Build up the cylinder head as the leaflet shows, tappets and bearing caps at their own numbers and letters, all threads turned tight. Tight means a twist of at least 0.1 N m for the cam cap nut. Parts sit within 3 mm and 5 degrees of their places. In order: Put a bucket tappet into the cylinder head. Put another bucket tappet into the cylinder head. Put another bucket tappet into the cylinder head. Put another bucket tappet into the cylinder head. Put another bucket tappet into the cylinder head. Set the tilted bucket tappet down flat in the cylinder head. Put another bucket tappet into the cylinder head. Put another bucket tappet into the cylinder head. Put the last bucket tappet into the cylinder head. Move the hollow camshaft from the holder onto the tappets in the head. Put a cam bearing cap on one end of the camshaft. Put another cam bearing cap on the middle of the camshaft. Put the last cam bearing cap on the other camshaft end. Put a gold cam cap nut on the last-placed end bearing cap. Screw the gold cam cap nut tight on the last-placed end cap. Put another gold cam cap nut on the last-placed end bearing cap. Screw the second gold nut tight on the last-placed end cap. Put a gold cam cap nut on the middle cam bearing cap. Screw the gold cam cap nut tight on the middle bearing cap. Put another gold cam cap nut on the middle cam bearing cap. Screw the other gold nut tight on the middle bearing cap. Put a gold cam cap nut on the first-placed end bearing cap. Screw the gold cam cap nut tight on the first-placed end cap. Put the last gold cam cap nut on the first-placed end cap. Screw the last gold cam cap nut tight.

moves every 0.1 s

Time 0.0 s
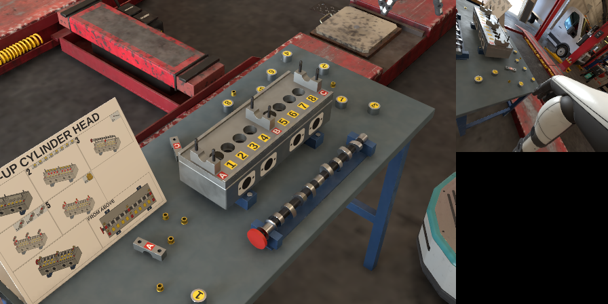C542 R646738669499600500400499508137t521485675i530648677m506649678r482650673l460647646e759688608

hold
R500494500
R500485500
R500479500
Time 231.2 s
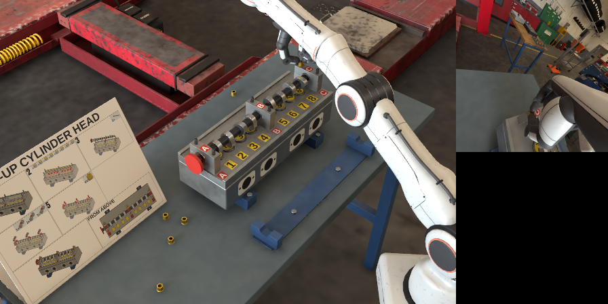C542 R556743605500600500600500506000t523552655i526580656m509564589r486561579l469559572e577702513

hold
R501499499500500500500
hold
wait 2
R501499499500500500500
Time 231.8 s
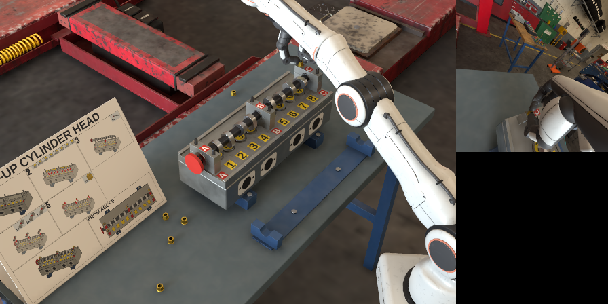C542 R556743604500600500600500505000t524552655i528580656m509564589r486561579l469559572e578702513

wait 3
Ri501488493
Rt502507497i500494497
Rt500499500i501500500
Ri501501500
Rt500498500i500502500
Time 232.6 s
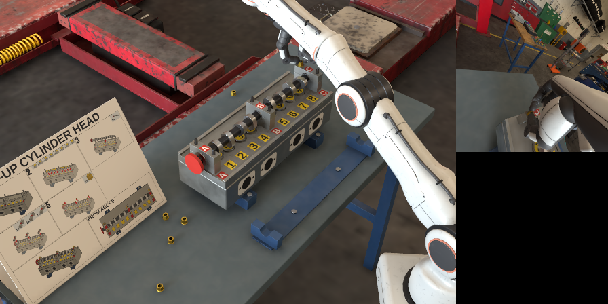C542 R556743604500600500600500505000t523551655i528580656m509564589r486561579l469559572e578702513

Rt500497500i499503500r501500500l499500500
Rt500496500i499504500
Rt500498500m500499502r500499501l500499501
Rt501499500i499502500m500499508r499498506l502498504
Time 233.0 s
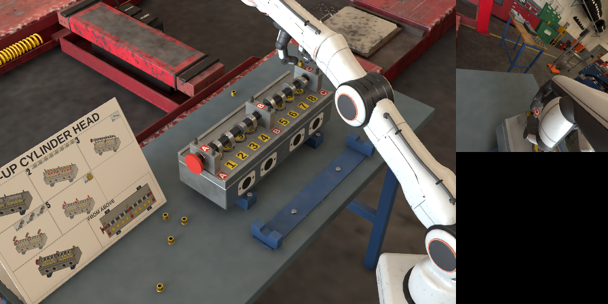C542 R556743604500600500600500505005t523548655i527584656m509564589r487561579l468559572e578702513

Rt501500500m500497510r499498505l502496506
Rm500498510r500498509l501498507
Ri499500501m500500508
Rr500499507l501500502
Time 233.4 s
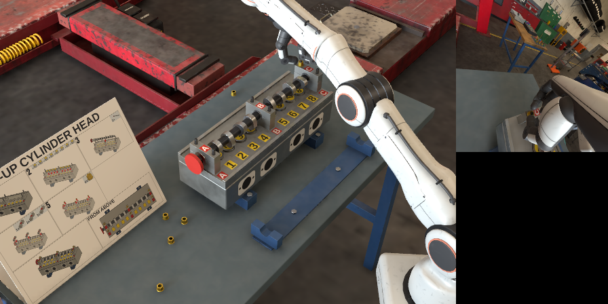C542 R556743604500600500600500505005t524547655i526585656m509561602r486558589l469556580e578702513

Rm500501503r500500503l501500502
R501498499500498500500r500500503l501500502
R500499500500495500500l500500503
R501498500500490500500
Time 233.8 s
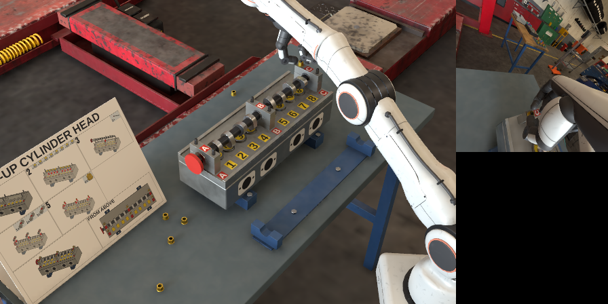C542 R556743605500600499600500509005t524547655i525586657m509562605r486557594l470555583e578700512

R501498500500485500500
R501498499501482501500
R500499499501482501500
R500498499501482501500
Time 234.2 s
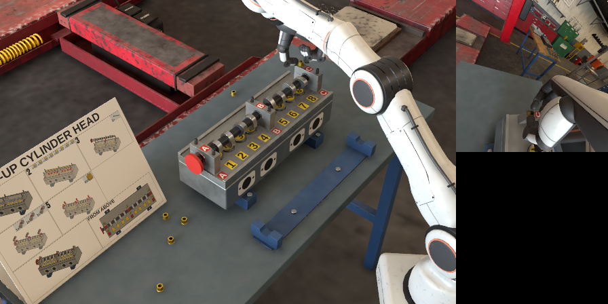C542 R556743605500600499595500532005t524547655i525586657m509562605r486557594l469555584e583685503

R500498500501481501500
R501497499501481501500
R501498499501482500500
R501498499501482500500
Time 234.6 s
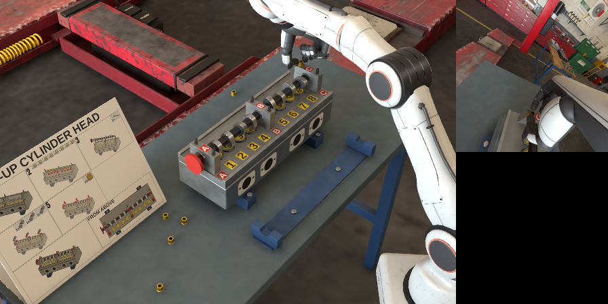C542 R556743605500600499582501557005t524547655i525586657m509562605r486557594l469555584e588675496

R501498499501481501500
R501498499501484501500
R501500499501488501500
R501501499501492500500
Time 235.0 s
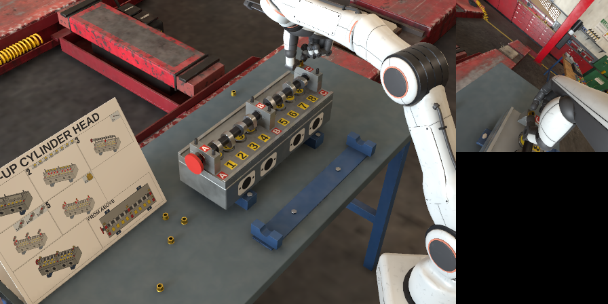C542 R556744605500600499566501575005t524547655i525586657m509562605r486557594l469555584e593669490

hold
hold
hold
Rt500504500i500496500
Rt500505500i500494500
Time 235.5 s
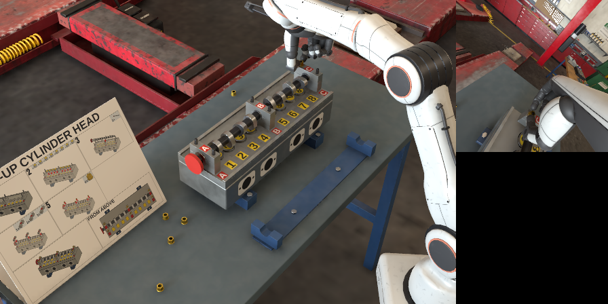C542 R556744605500600500564500577004t524548655i525585657m509562605r486557594l469555584e594668489

Rt500505500i501494500
Rt500499499i501494499
R501500499t501503498i501496497r500500499
Rt502509495i502491494m500500496r500500496l501501497
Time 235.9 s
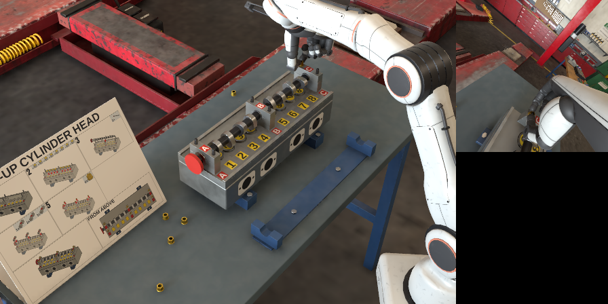C542 R556744605500600500564500577000t524550655i526580657m509562605r486557594l469555584e594668489

Rt502515493i503487492l501501496
Rt502515493i503486492m500500495r500500496
Ri502485492m500500495r500500496l501501497
Rm500500496r500500496l501501497
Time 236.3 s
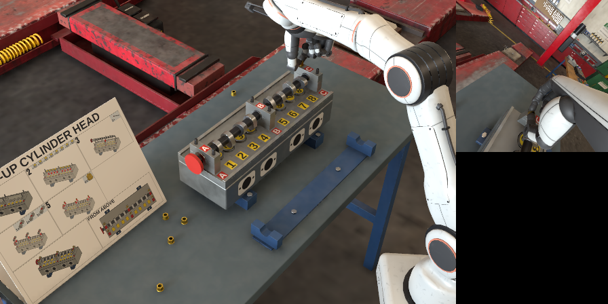C542 R556744605500600500564500577000t525552654i527580657m509562599r486557589l470557580e594668489

Rm500500496r500501496l501501497
Rm500500496r499501496l500501497
hold
R501499499500502500500i503485491m500500496r499501496l500501497
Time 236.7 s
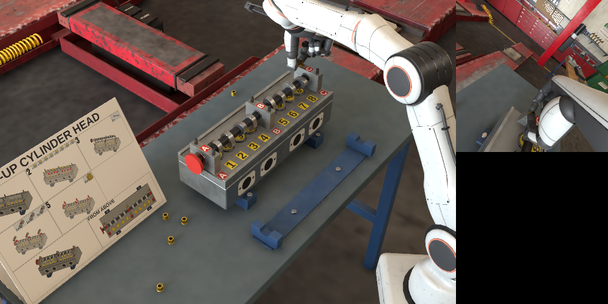C542 R556744605500600500564500577000t524551654i526580657m509562593r486558584l470558576e594668489

R501499498500506500500
R500499499500510500500m500501497r500501497l500501497
R500499499500513500500m500502498r500502498
R500499499500513500500
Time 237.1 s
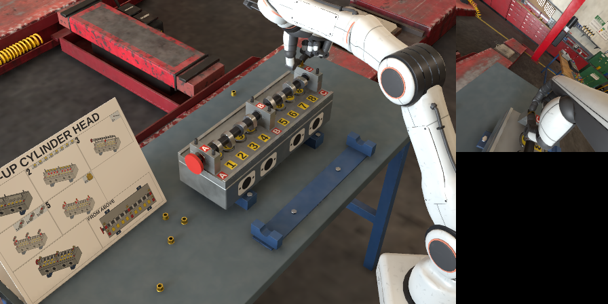C542 R556744605500600500574500568000t524551654i527580657m509563590r486559580l469560572e591671492

R500499499500513500500
R500499499500513500500
R500499499499513500500
R501499498499513501500
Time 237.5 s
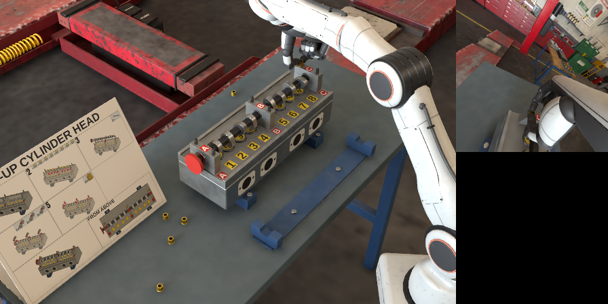C542 R556744605500600500585500552000t524552654i527580657m509564589r486560580l469560572e587676497

R501499498500513501500
R501499498500513500500
R500499498499513500500
R501499498499513500500
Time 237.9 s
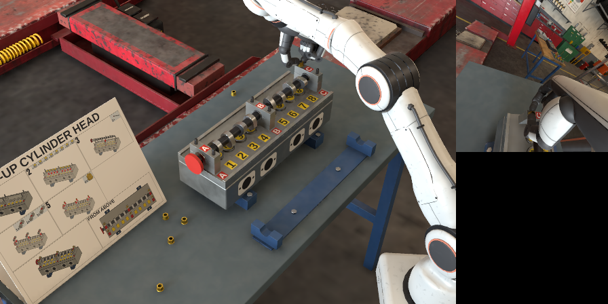C542 R556744605499600500594500535000t523552654i527580657m509564589r486560580l469560572e584683502

R501499498500513500500
R501499498500512500500
R501499498500507500500t505515494r500501499
hold
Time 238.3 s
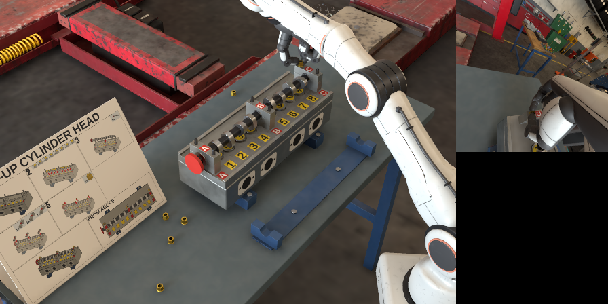C542 R556744605500600500598500520000t523552654i527580657m509564589r486561579l469560572e581690507

hold
R501499498499505500500
R501499498499509500500
R501500498500507500500
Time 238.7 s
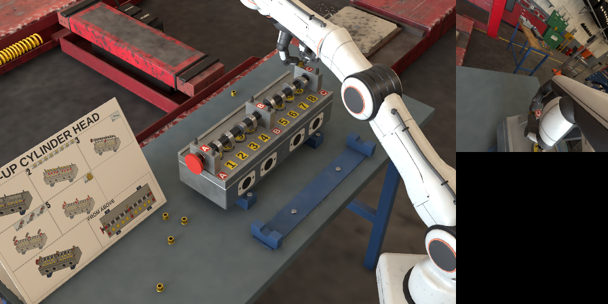C542 R556744605500600500599500513000t523551655i528580658m509564589r486561579l469560572e579696510

hold
hold
R501499497500503500500
R501500497500506500500t506515492
